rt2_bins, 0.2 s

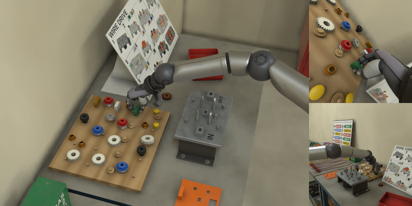R 657 -382 38, 0 0 -100, 98 -20 0, 7, tips 13 29 104, 20 50 105, 5 48 105, -8 34 50. Base. Camera 503 636 1075, 7 -71 -70, -100 -10 1

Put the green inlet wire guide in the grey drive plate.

0 127 128 148 128 128 128 255 128 128 128 128 128 128 128 128 128 128 128 128 128 128 128
